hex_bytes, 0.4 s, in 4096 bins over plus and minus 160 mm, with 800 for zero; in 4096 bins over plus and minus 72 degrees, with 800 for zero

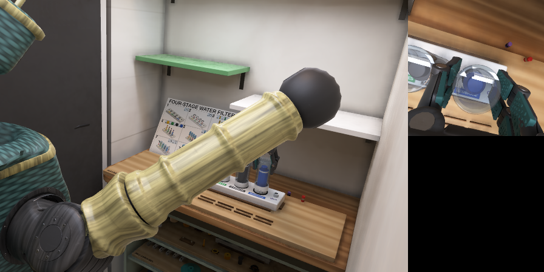R 279 493 1145, 17 94 31, 87 0 -49, 54. Base. Camera 1479, 3 33 94, 100 -9 0

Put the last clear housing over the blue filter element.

7FD8038217FB8007FE97B800800800
